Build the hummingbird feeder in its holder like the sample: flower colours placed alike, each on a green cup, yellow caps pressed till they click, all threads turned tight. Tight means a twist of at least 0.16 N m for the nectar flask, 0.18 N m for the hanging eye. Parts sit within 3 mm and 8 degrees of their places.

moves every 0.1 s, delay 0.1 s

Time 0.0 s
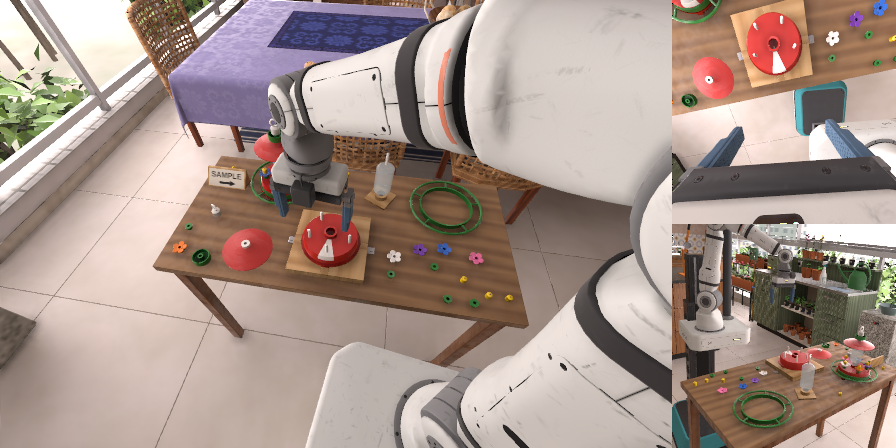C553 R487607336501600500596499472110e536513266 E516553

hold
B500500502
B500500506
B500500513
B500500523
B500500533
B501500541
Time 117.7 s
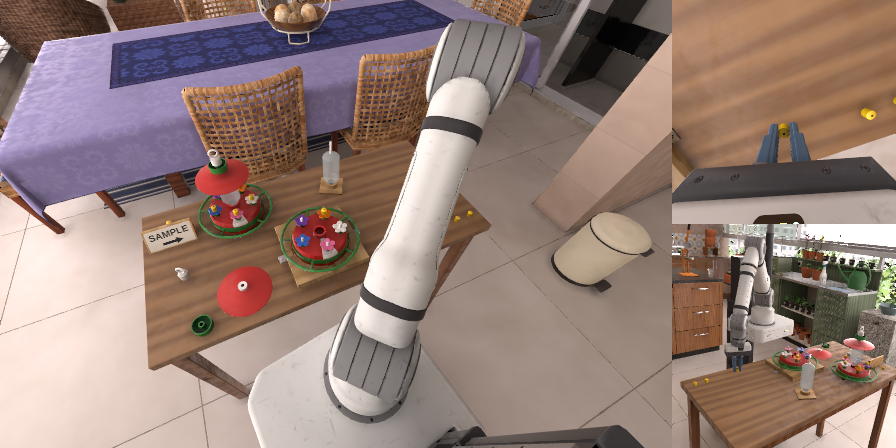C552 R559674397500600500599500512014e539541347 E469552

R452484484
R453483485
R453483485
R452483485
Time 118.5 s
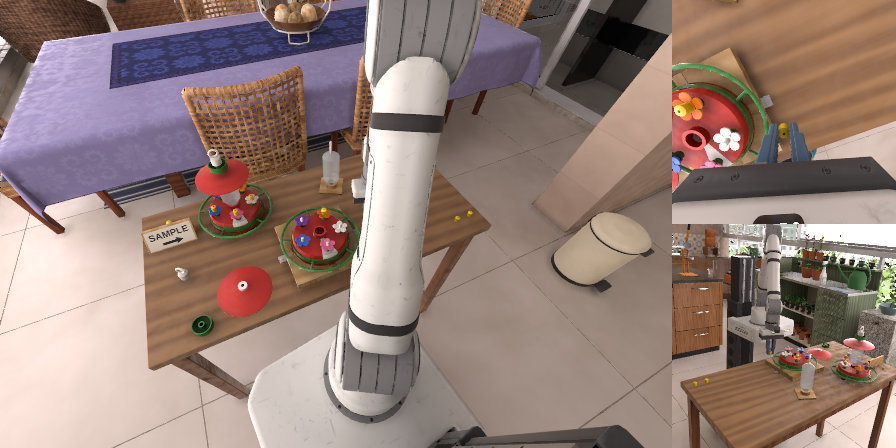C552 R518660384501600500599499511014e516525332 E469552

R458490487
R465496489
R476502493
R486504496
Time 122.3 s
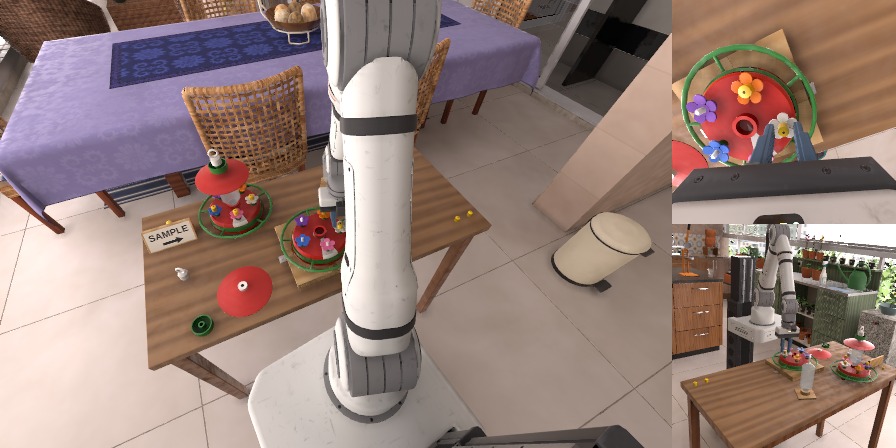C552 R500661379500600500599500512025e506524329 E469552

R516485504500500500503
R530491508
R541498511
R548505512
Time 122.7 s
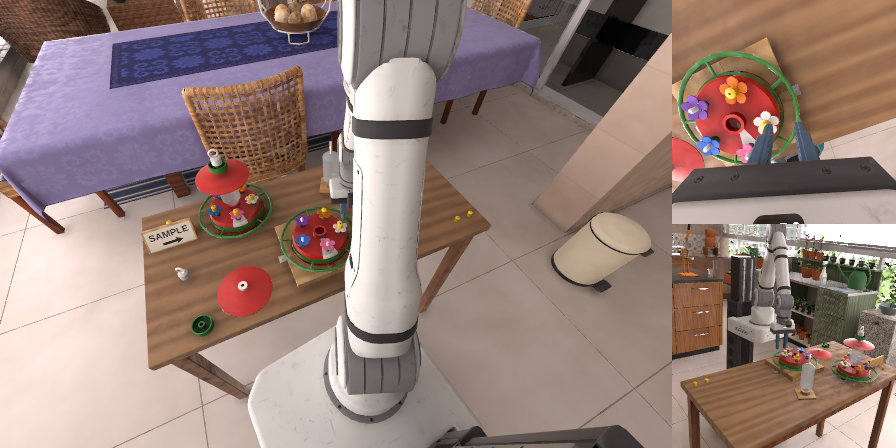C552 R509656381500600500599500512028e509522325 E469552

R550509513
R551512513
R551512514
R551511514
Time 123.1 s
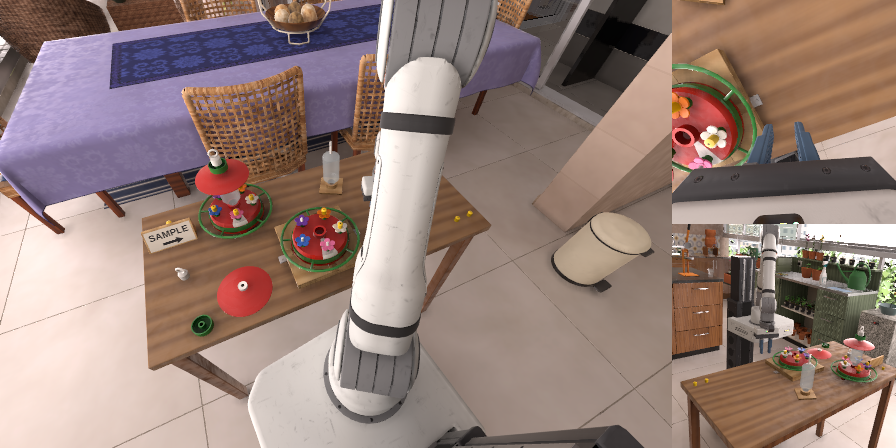C552 R530660386499600499599501511028e519525331 E469552

R551511514
R551512513
R551512513
R551511513
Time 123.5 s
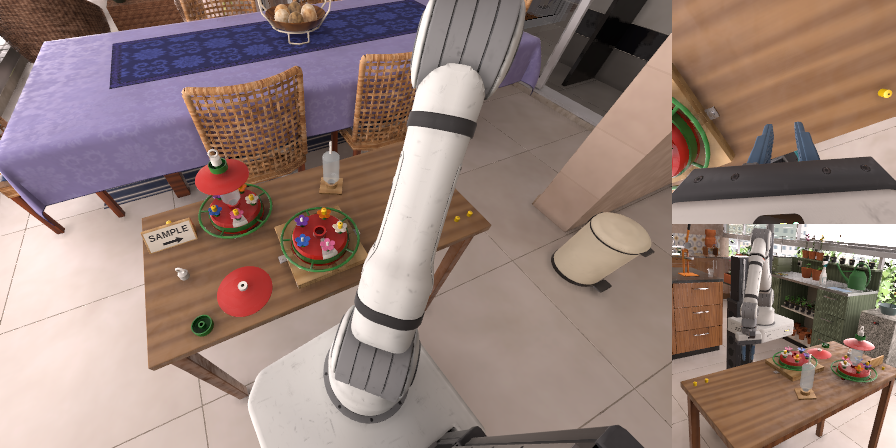C552 R554665393499600499599501511028e533533339 E469552

R551511514
R550512514
R550512513501500499500
R550511513
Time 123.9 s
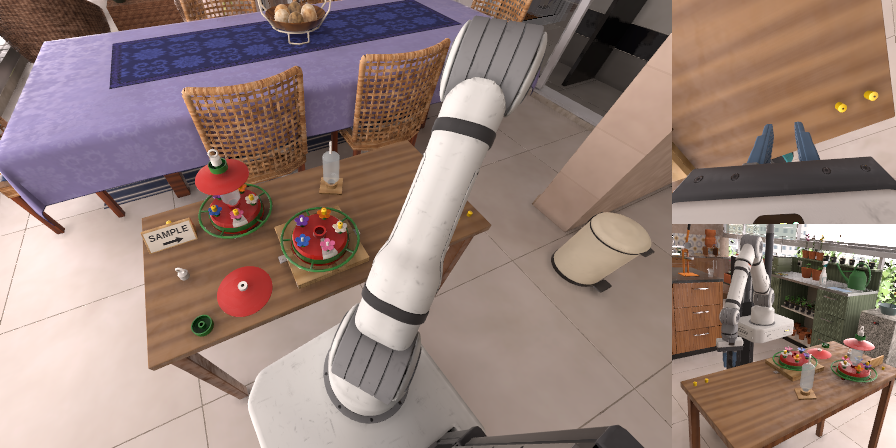C552 R575670399500600499599501511028e545541344 E469552

R549510513
R543510512
R536508509
R525505506
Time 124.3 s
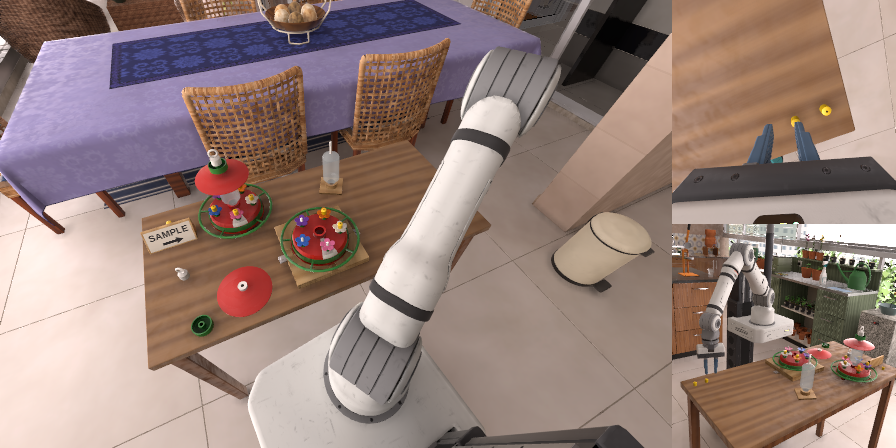C552 R592674403500600500599500511028e554549347 E469552

R515503504
R506501502
hold
R500500500
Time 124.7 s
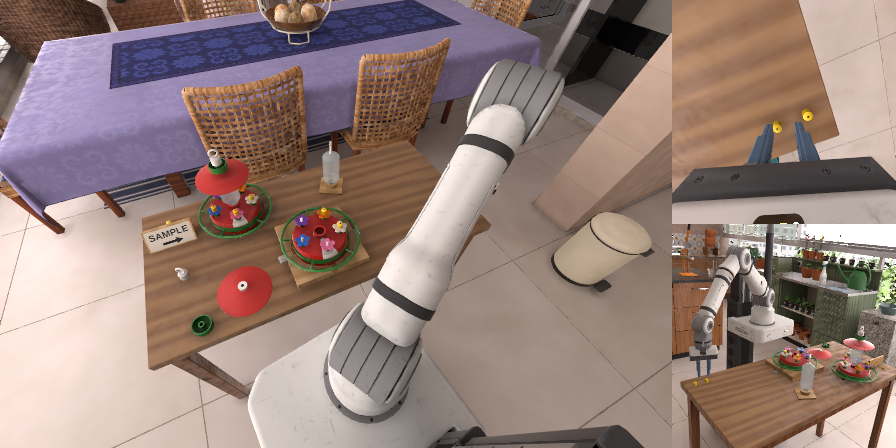C552 R598675405500600500599500511028e558553349 E469552

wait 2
R498501498
R496503495
R494506492
R494509492
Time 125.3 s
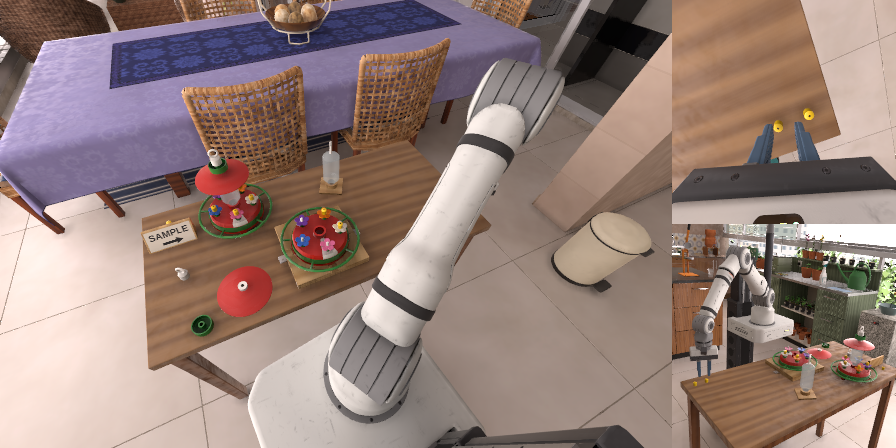C552 R597676404500600500599500511028e558552348 E469552

R496509494
R498508497
R500511499
R500514500
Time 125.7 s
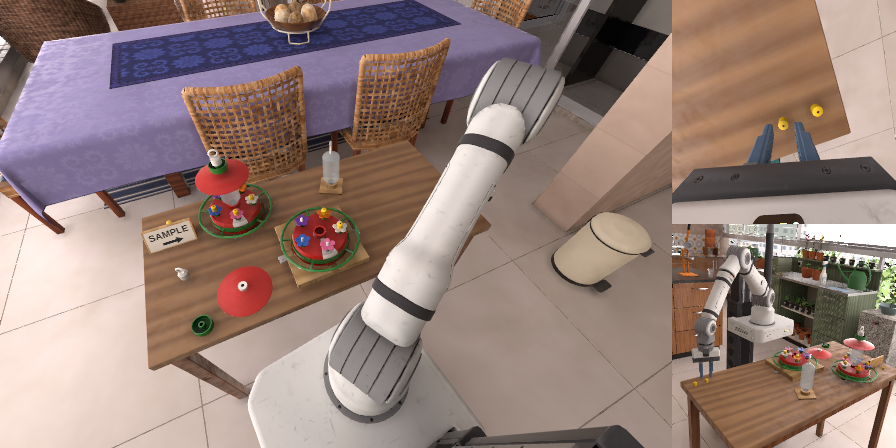C552 R595679401500600500599500511028e558553348 E469552

R500513500
R500508500500500500472
hold
hold
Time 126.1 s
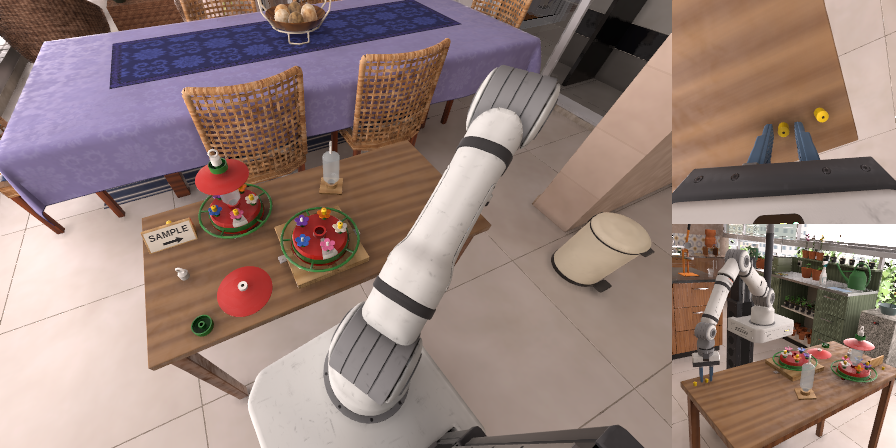C552 R595684401500600500599500511028e559556350 E469552

hold
R500500500
hold
R499499500
R497494499
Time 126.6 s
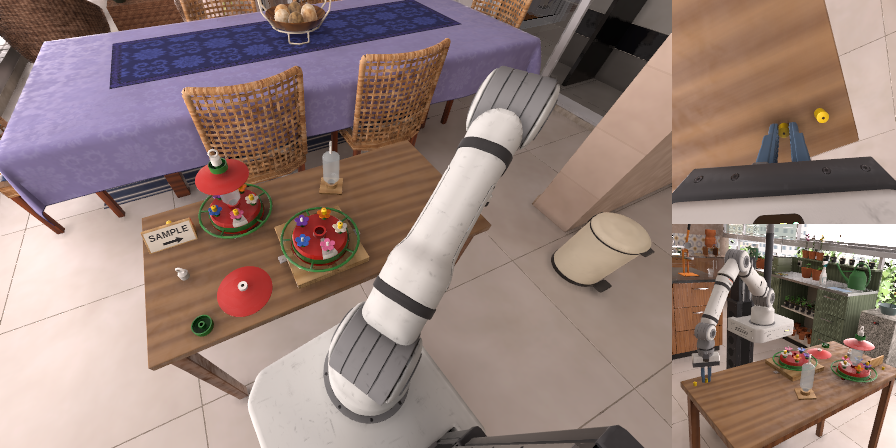C552 R595684401500600500599500511013e559556350 E469552

R493488498
R481485493
R469485489
R458486485
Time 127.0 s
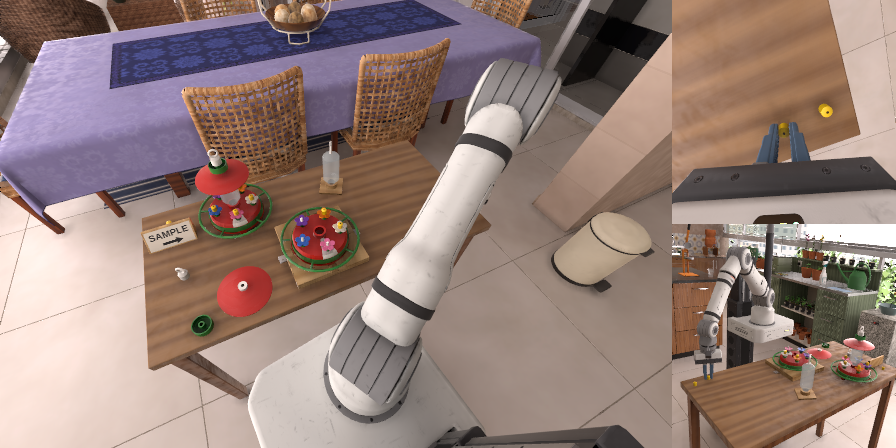C552 R591680400500600500599500511013e556552349 E469552

R452487483
R450487481
R450487481
R450487482
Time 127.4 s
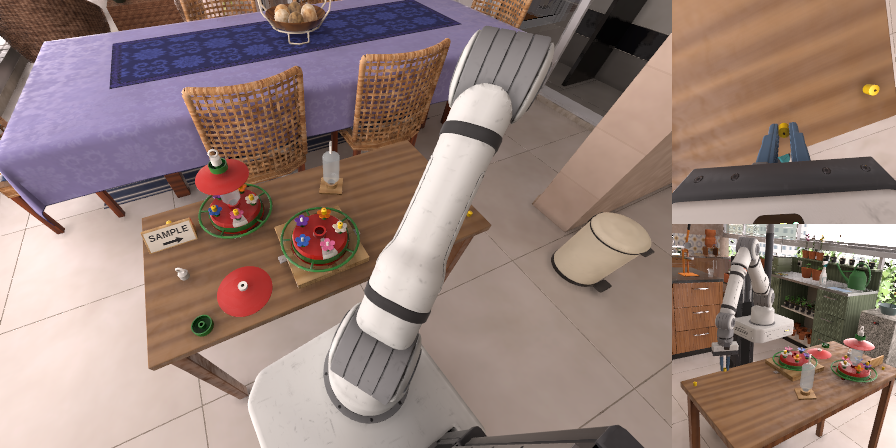C552 R572675393501600500599499511013e545541344 E469552

R449487482
R449487482
R450487482
R450487482
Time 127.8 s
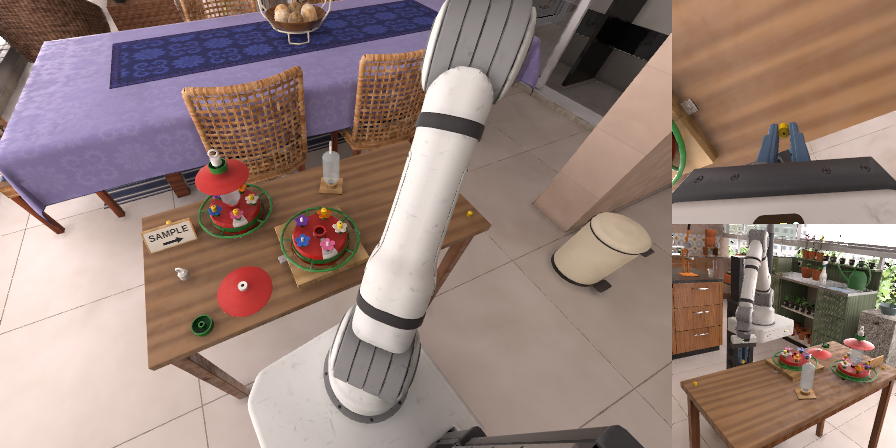C552 R551669385501600500599499511013e532532338 E469552

R450487482
R450487481
R450487482
R449487482
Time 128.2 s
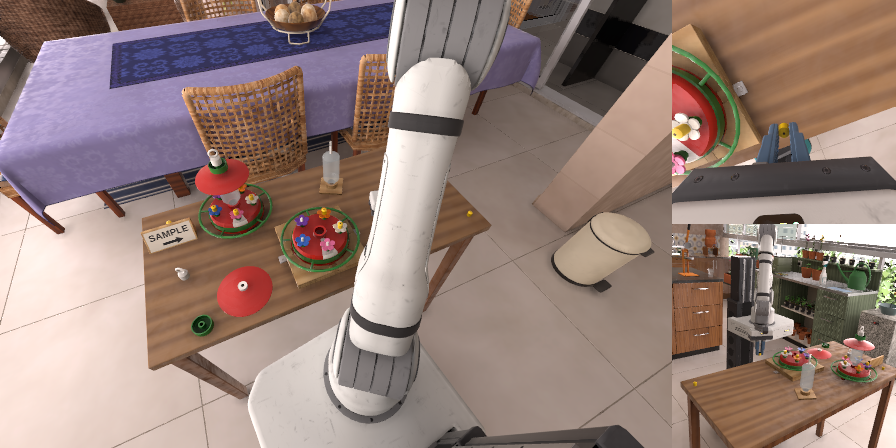C552 R530663377501600500599499511013e520525330 E469552

R449488482
R449488482
R451488482
R455492484
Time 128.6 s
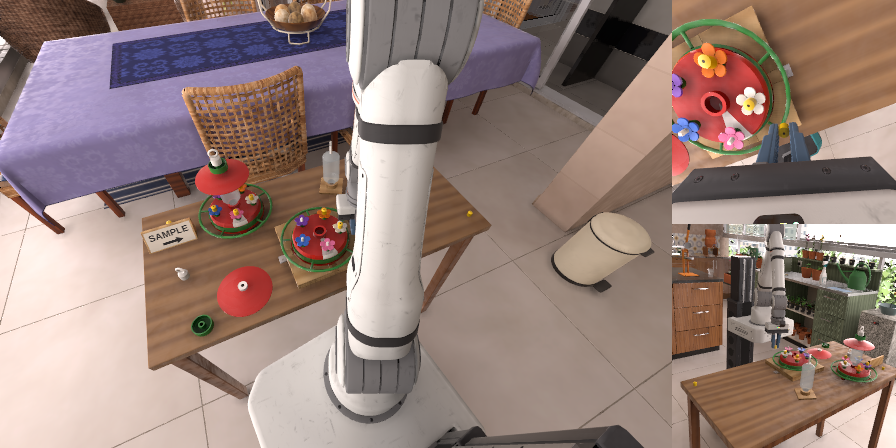C552 R508658370501600500599499511013e510520320 E469552

R462496487499500502500
R474501492
R484503495
R492503498
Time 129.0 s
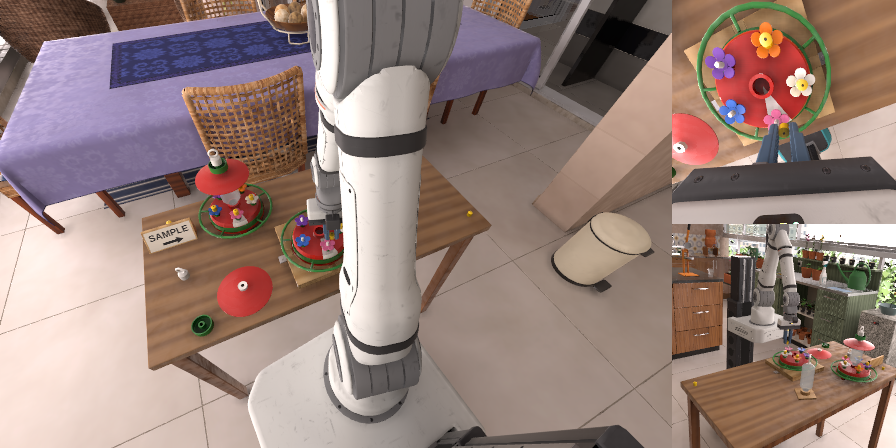C552 R493656364500600500599500511013e504518316 E469552

hold
hold
hold
R500504500
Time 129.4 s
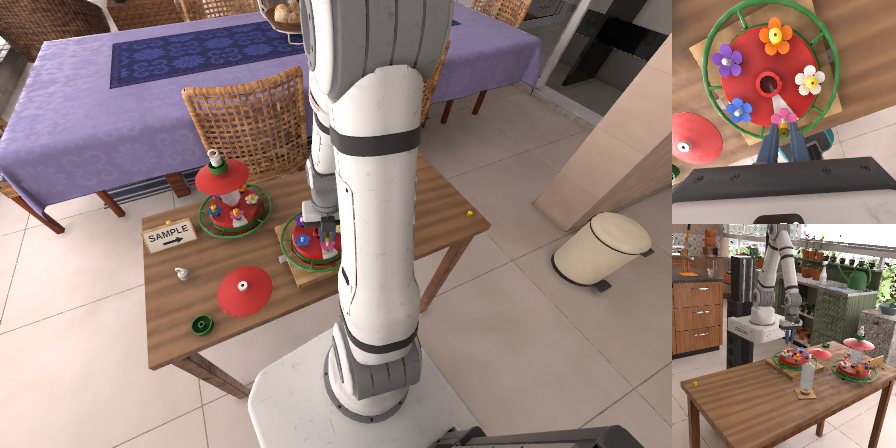C552 R491657363500600499599500511013e503518316 E469552

R500509500
R500511500
R500509500
R500508500
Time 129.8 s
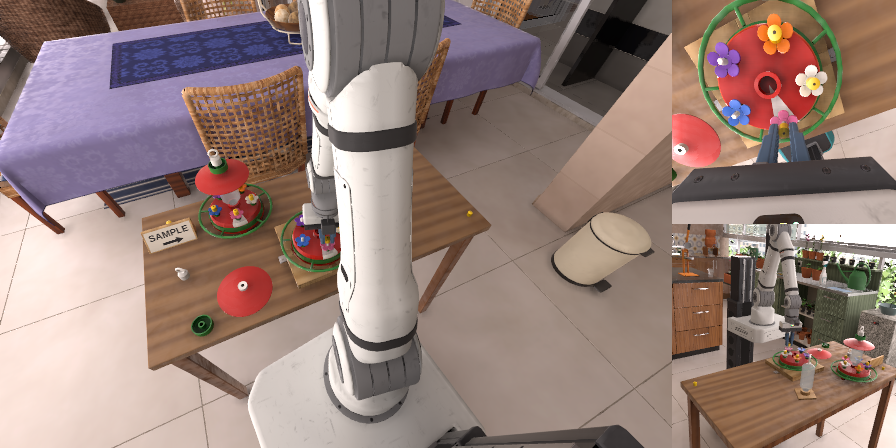C552 R491660363500600499599500511013e502520319 E469552

R500509500
R500509501
R500508501
R500508501
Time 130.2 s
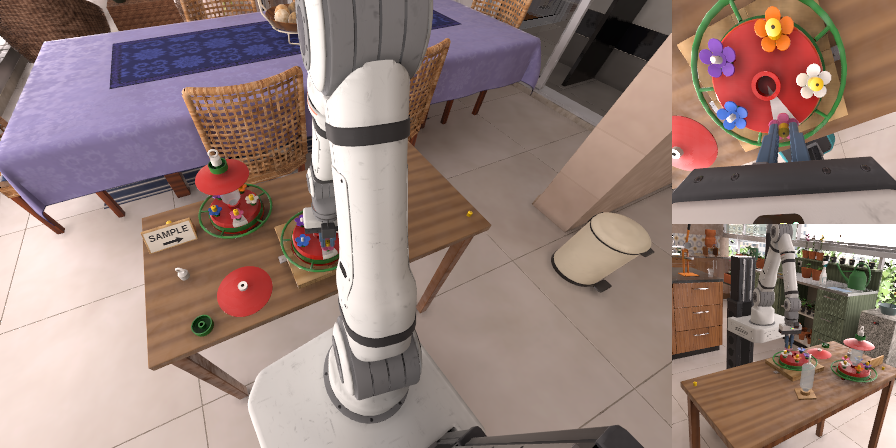C552 R491663363500600499599500511013e501521322 E469552

R500509501
hold
hold
R500504501
R500500501
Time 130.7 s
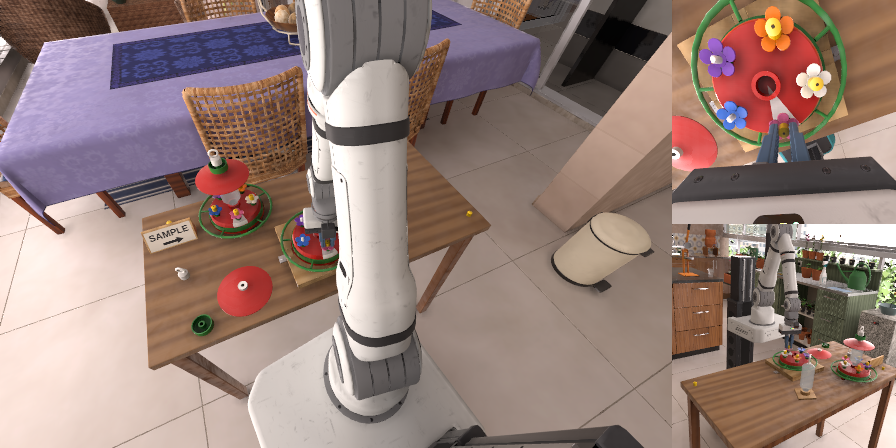C552 R491663363500600500599500512013e501521323 E469552

R500499501
R500498501
hold
hold
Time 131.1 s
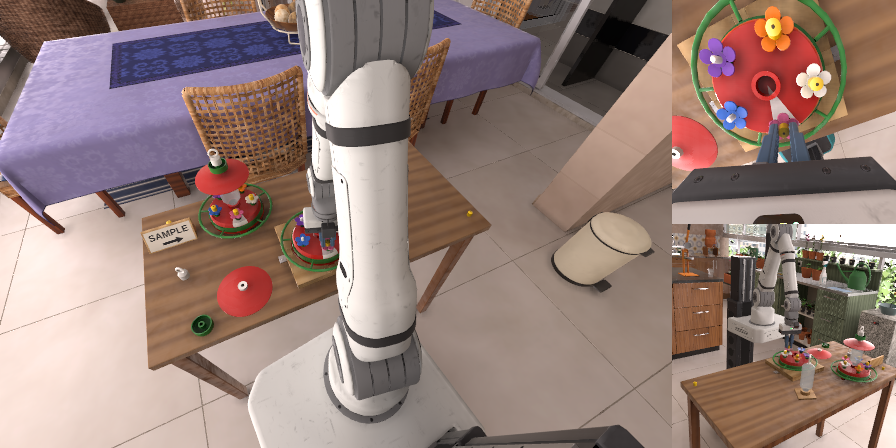C552 R491663363500600499599500511013e501521322 E469552

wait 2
R500501501
hold
R500501501501500500511
hold
R500500501
R500498500
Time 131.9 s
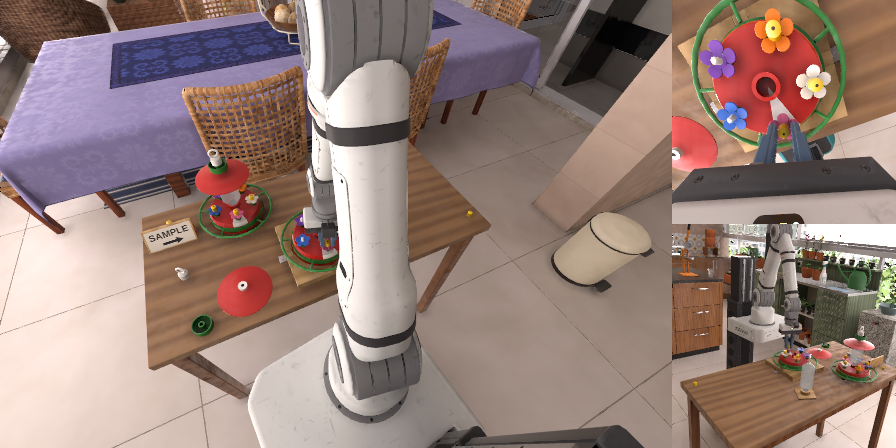C552 R491663363500600500599500512022e501521322 E469552

R500496499
R499491499
R497485500
R489482501
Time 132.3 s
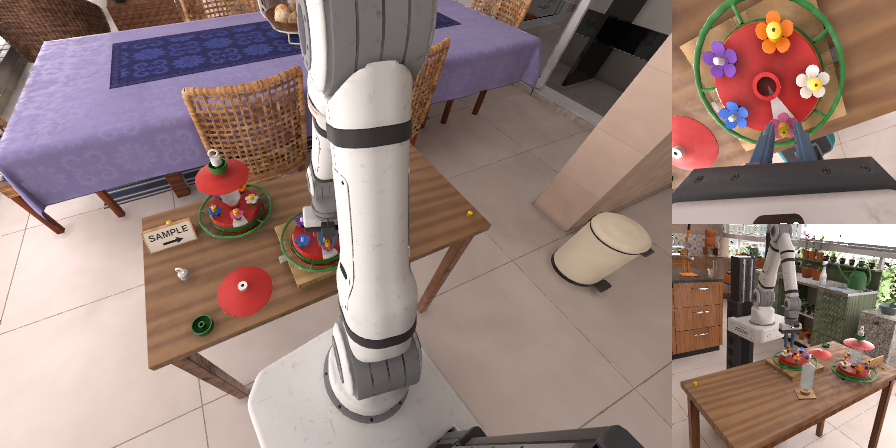C552 R491660363500600500599500511024e502519318 E469552

R479483502500499500504
R464488503
R452492505499499500500
R446494507499498500500
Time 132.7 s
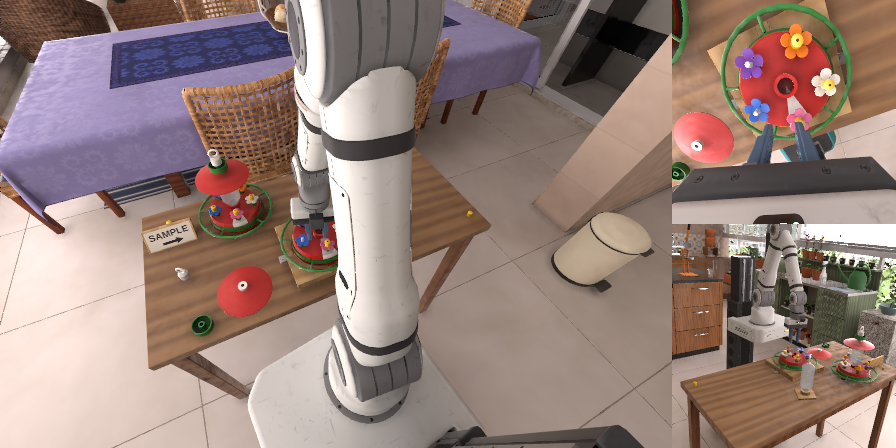C552 R482654364500600500599500512028e500518314 E469552

R444494507
R444494507500498501500
R445494509500498501500
R445494511500498501500
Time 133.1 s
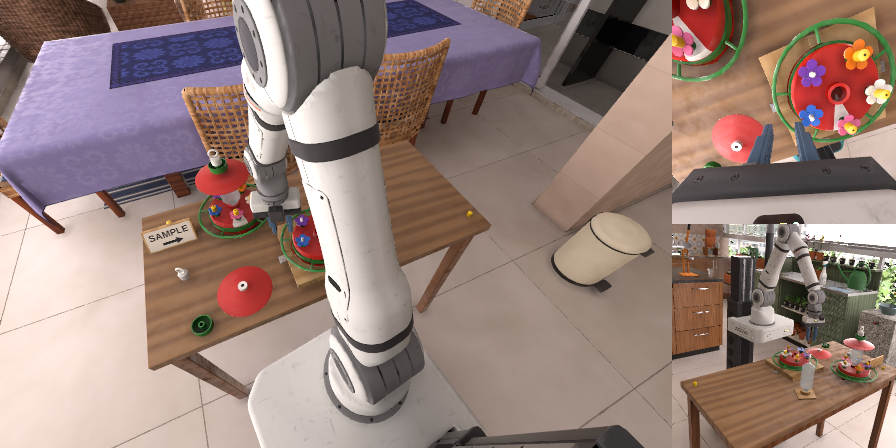C552 R459652367501600500599499515028e490521317 E469552

R445494511500498501500
R445493512500498501500
R446493513500498501500
R446494514500498501500
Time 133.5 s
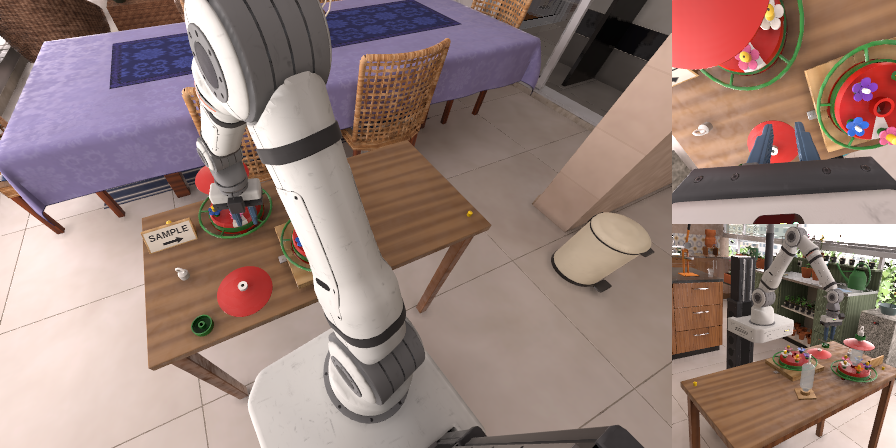C552 R436649371501600500598499518028e479525320 E469552

R446494515500498501500
R446494516500498500500
R447494517500498500500
R448499517500498501500
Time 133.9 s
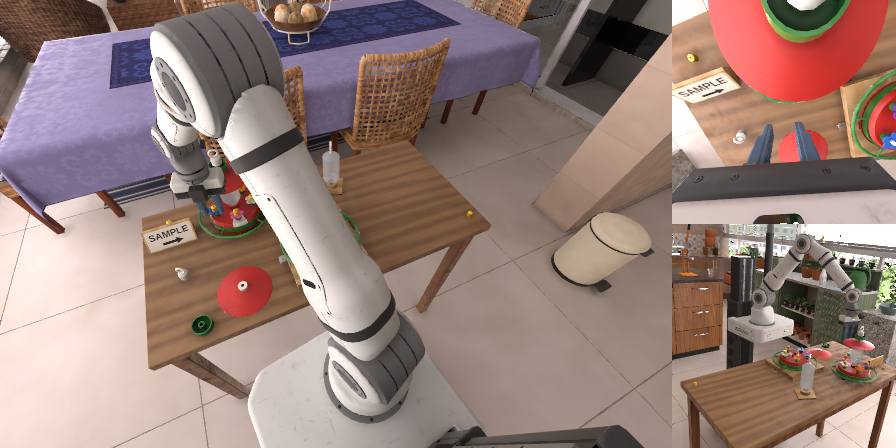C552 R413646378501600500598499520028e467533325 E469552

R449505518500498501500
R451514518500498501500
R452521518500498501500
R454525519500498501500
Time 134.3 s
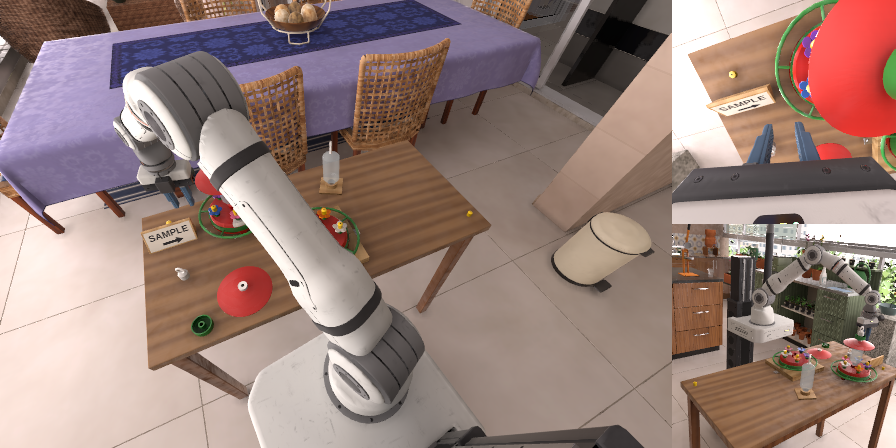C552 R391648385501600500597500523028e454546332 E469552

R455527520
R458531519501498500500
R462533517
R473534513500499501500
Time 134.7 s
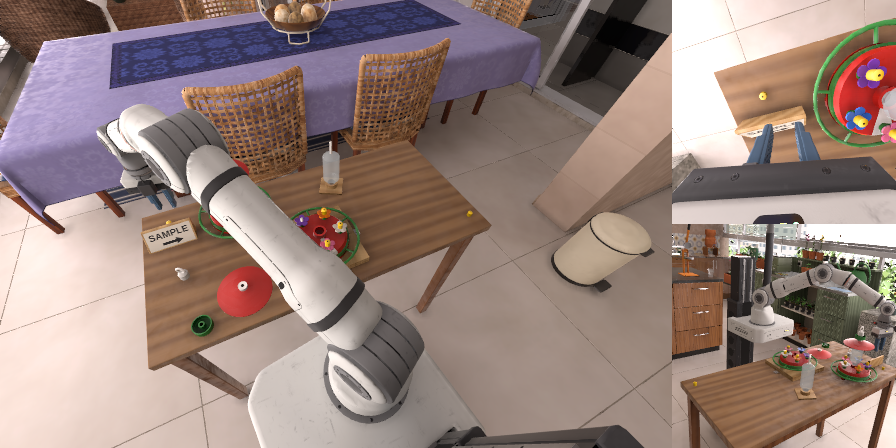C552 R372660393501600499597499526028e440569339 E469552

R483533509
R493525504
R497517501
R500507501
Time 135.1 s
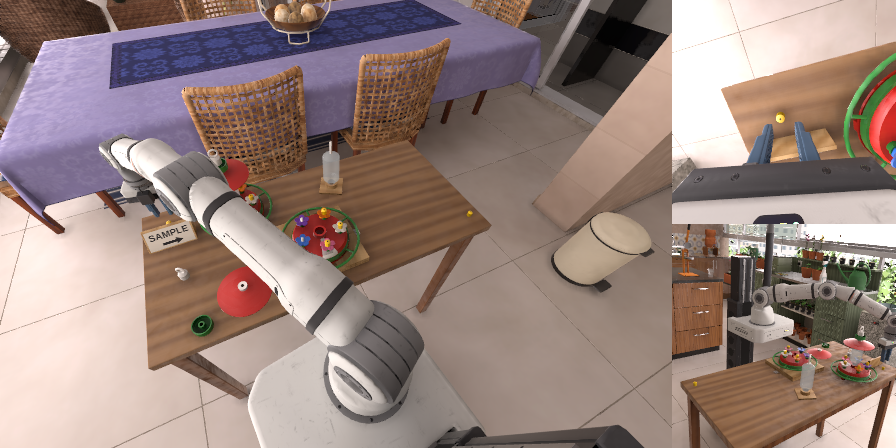C552 R364674397500600499596500526028e434589342 E469552

hold
hold
hold
R498509499
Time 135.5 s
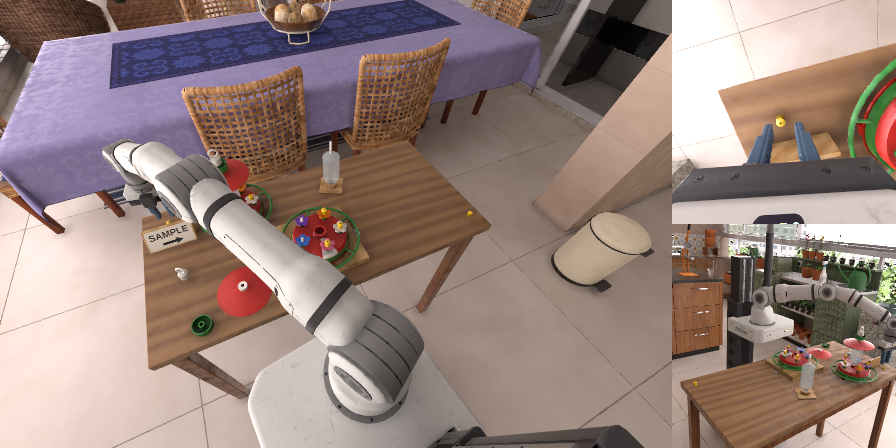C552 R364675397500600499596500526028e434589343 E469552

R496517498
R497521498
R499517499
R500513500
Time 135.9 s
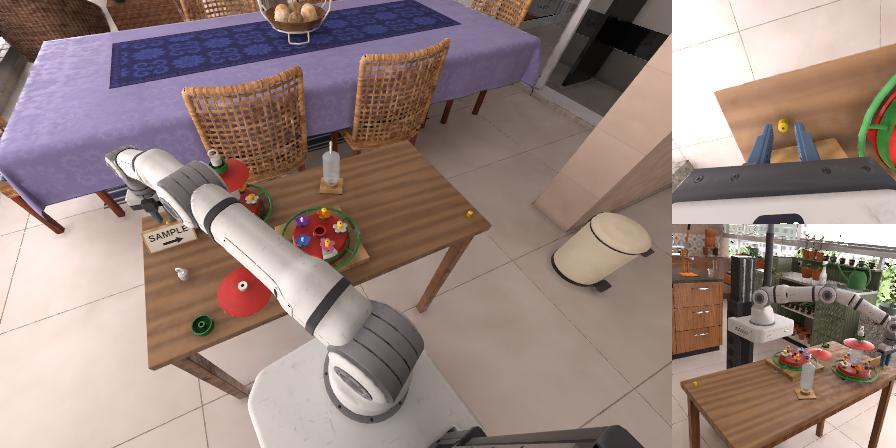C552 R363681396500600499596500526028e433593343 E469552

R500508500501500500471
R500504500
R500500499500500500500
hold
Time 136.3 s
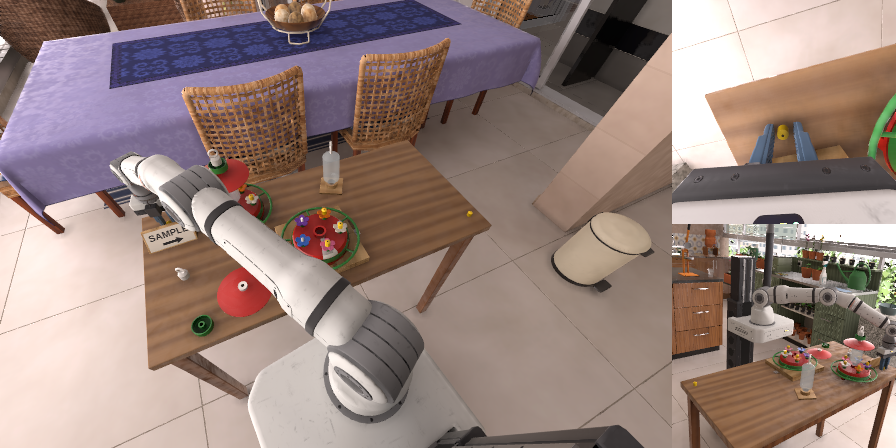C552 R363685396500600500596500526016e433596343 E469552

R500500500
hold
R500499500
R500492500
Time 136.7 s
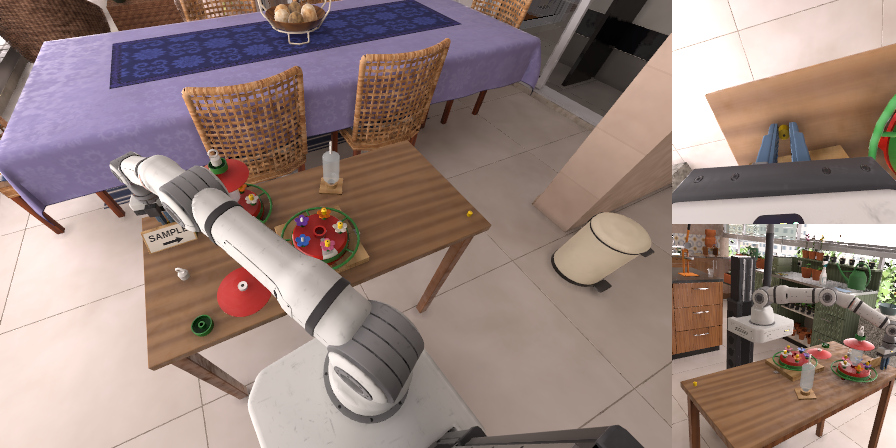C552 R362685396500600500596500526014e433596343 E469552

R500483500
R502469499
R505458496
R515455490
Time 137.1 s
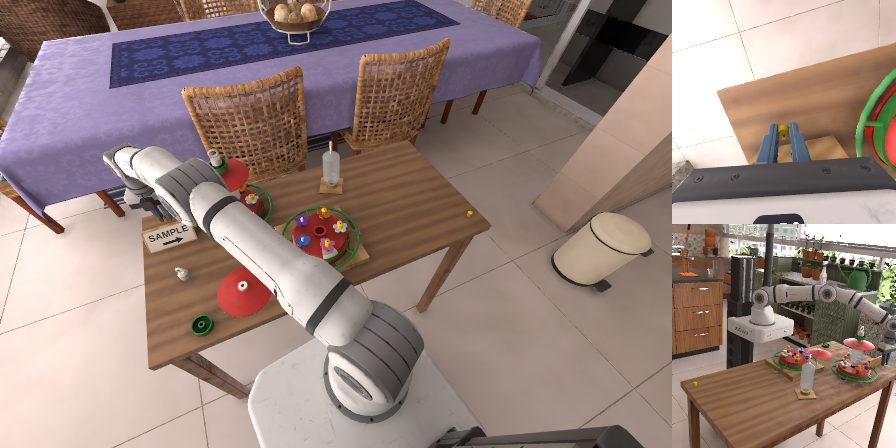C552 R363676396500600500596500526014e434591342 E469552

R526460484
R536466480
R542472478
R547483478
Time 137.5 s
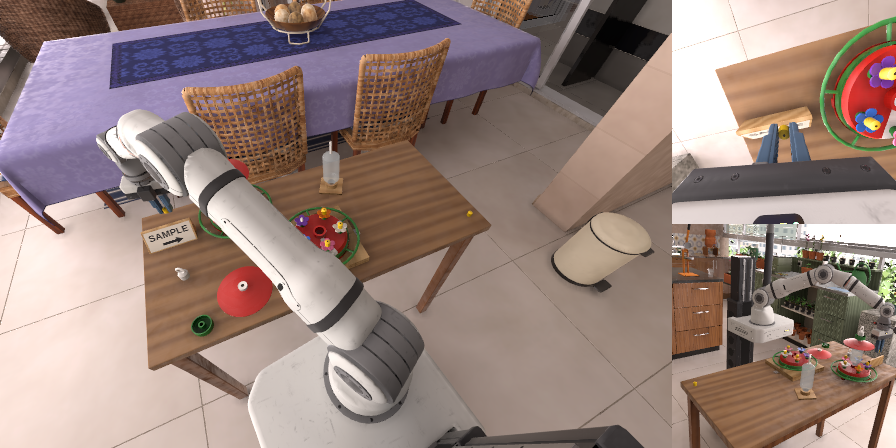C552 R374660389499600500596500526014e441567337 E469552

R551492479
R553498481
R554499482
R555499485
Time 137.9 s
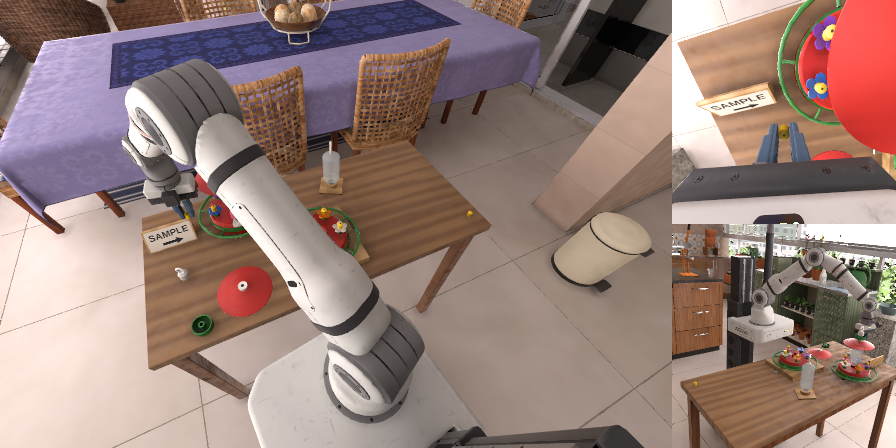C552 R396656381499600500596501527014e453546331 E469552

R556499489
R556499492
R556500495
R556499498
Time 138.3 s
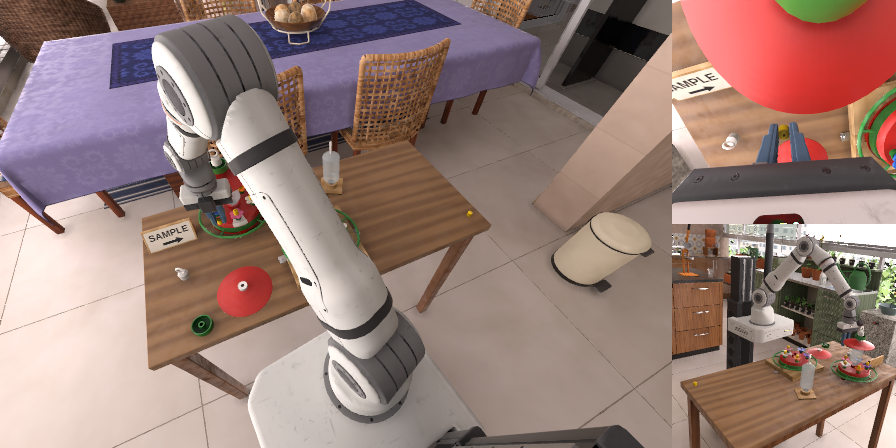C552 R420656376499600500596501527014e466535327 E469552

R557499501
R557499504
R556500507
R556500510
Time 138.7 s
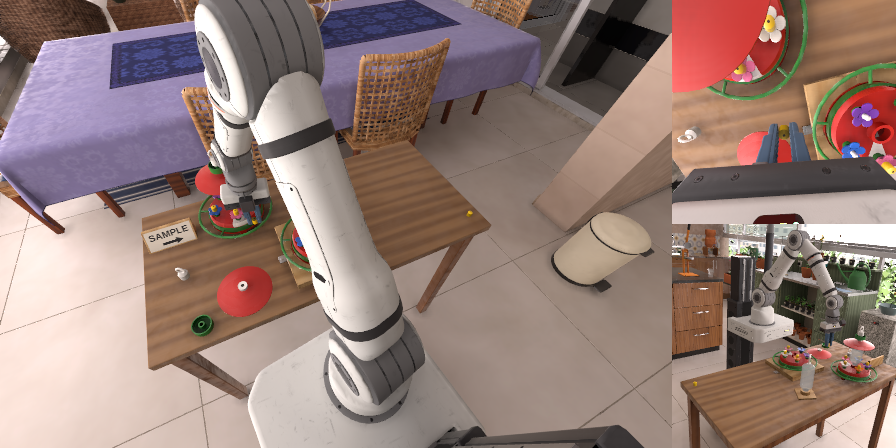C552 R447656378499600499596501527014e482527326 E469552

R554499512501500499500
R549500513
R540501512
R528504509
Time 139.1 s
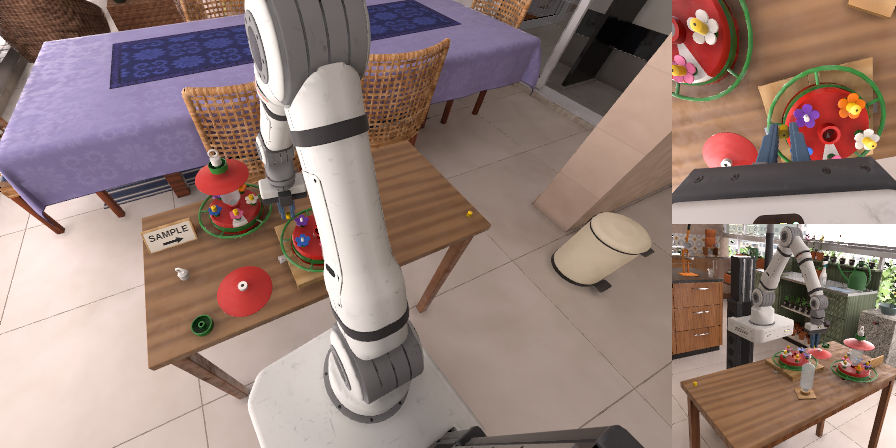C552 R465656382499600500596501527014e490525327 E469552

R516504506
R507503503
hold
hold
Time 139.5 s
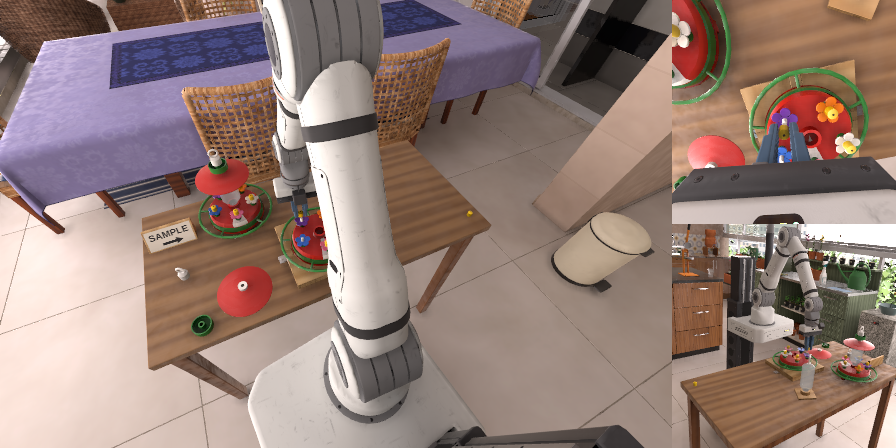C552 R472657384500600500596500527014e493526329 E469552

hold
R500505501
R501510502
R501511502
R500508501
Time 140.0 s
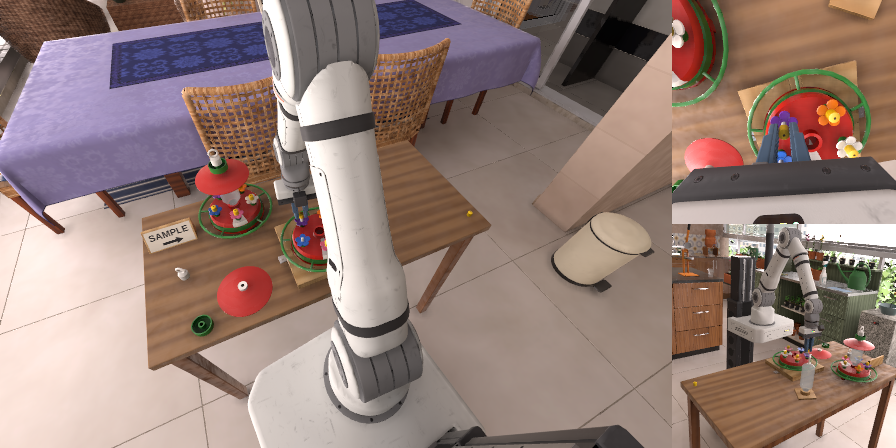C552 R472660385500600500596500527014e493527331 E469552

R500508500
R500509500
R500509501
R500508501
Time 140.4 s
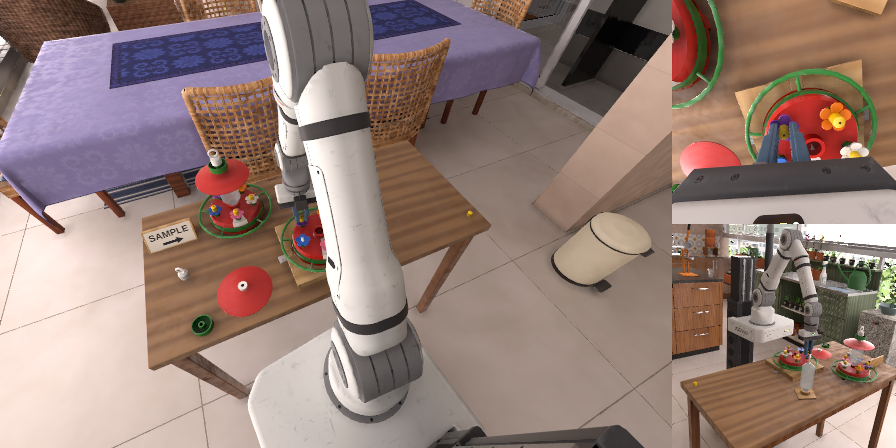C552 R472663384500600500596500527014e492528334 E469552

R501508501
R501509501
hold
R501508501
R501504501
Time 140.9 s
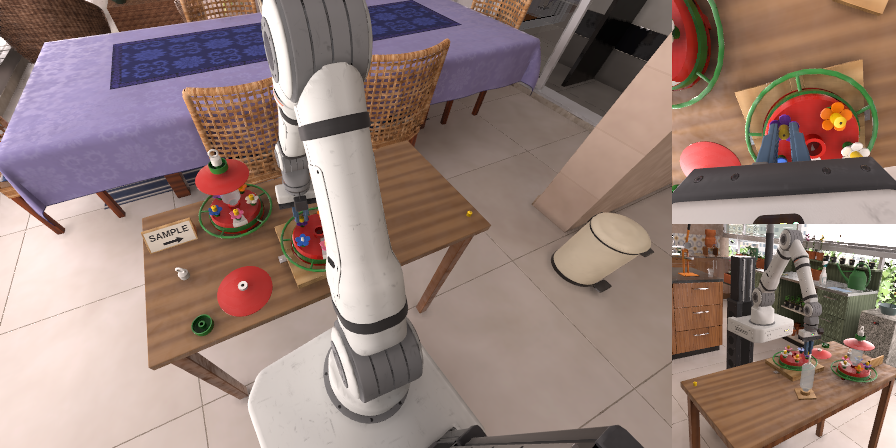C552 R471663385500600500596500527014e491529335 E469552

R501500501
R501499501
R501498501
hold
hold
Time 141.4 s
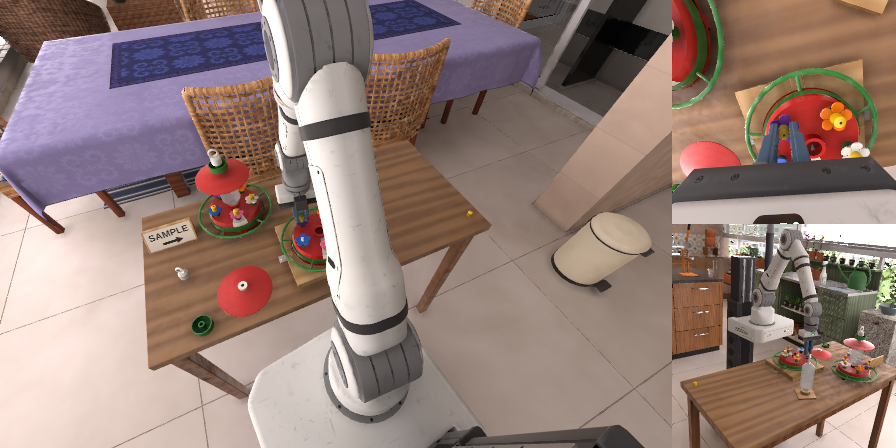C552 R472663384500600500596500527014e492528334 E469552

R500498501
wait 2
R500499501
R500500501
R500501501
R500501501500500500511
hold
R501500500
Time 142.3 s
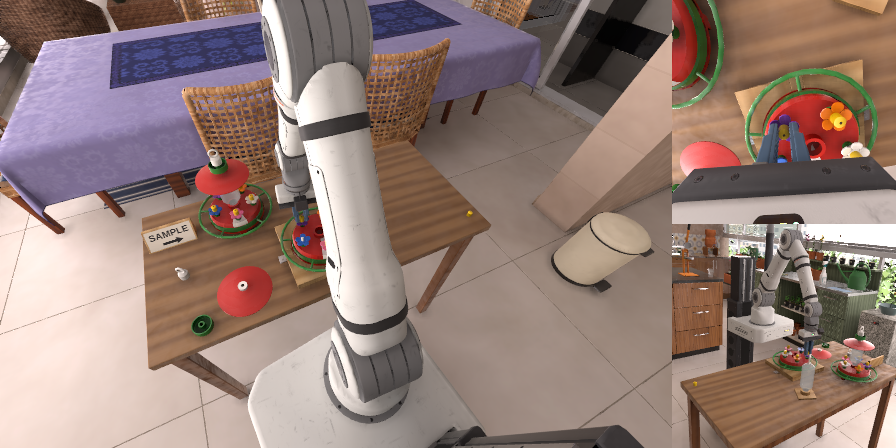C552 R472663385500600499596500527016e491529334 E469552

R500498499
R500496500
R501491500
R503486500
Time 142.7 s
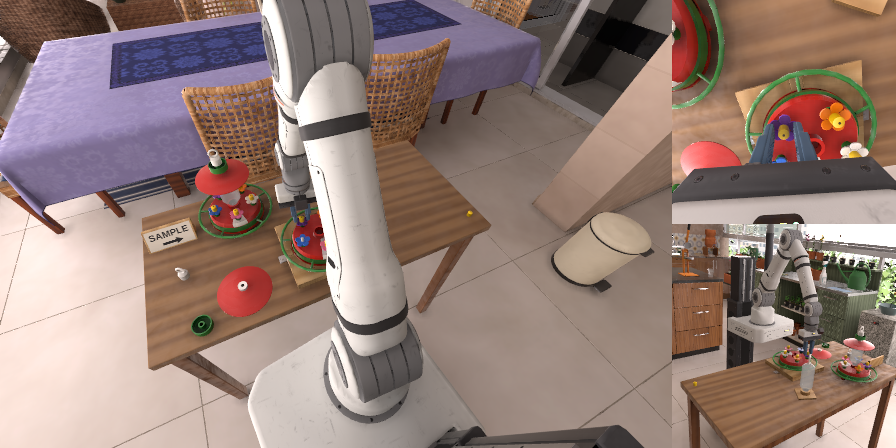C552 R472663385500600500596500527025e492528333 E469552

R509483501
R517484503500500500503
R531490506
R544496508
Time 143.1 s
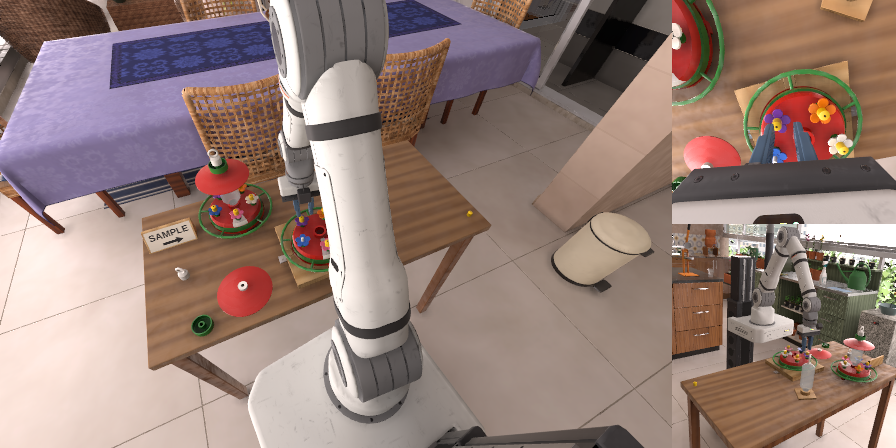C552 R475656385500600500596500527025e495525329 E469552

R552500509
R554501509500500499500
R554502510
R554504510
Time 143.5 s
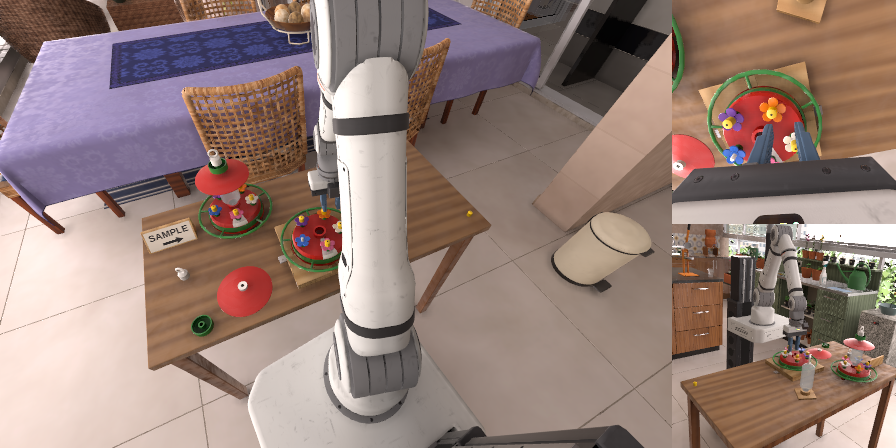C552 R496655389499600499596501527028e504525330 E469552

R554507510
R553509510
R553510510
R553510510
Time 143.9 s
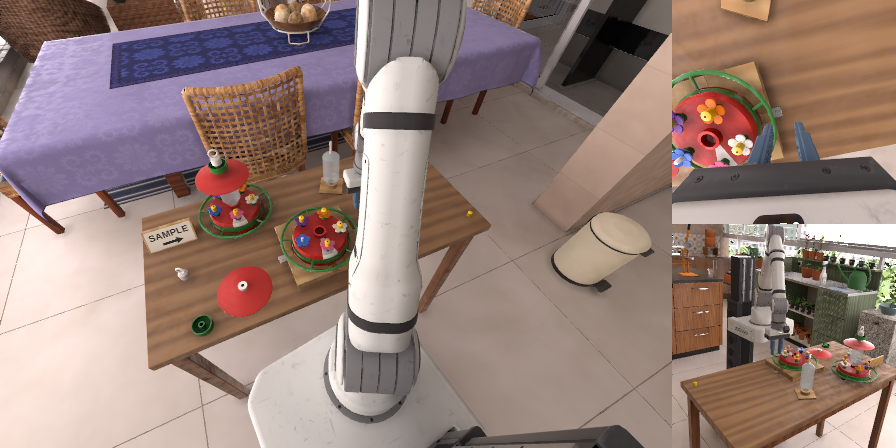C552 R518658393499600499596501527028e515527335 E469552

R554510510
R554510510
R553510510
R553510510501500499500
